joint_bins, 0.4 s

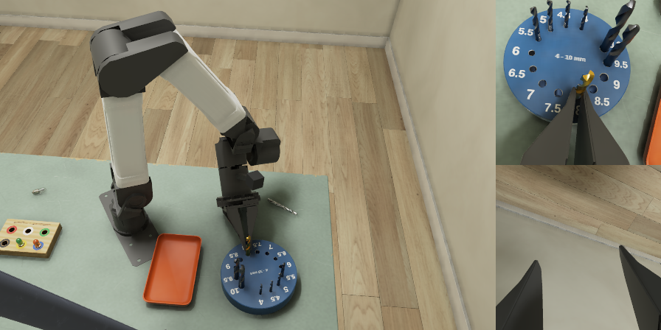R joints 0 22 78 78 89 2, 398 -293 122, 5 2 -100, 4 100 2, 75. L joints 10 5 142 44 41 75, 216 113 44, -26 -72 -65, -94 34 -1, 7. Camera -20 -241 716, 37 57 -73, 85 -53 2

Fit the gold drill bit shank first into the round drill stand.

128 128 128 128 128 128 255 126 128 128 128 126 128 85
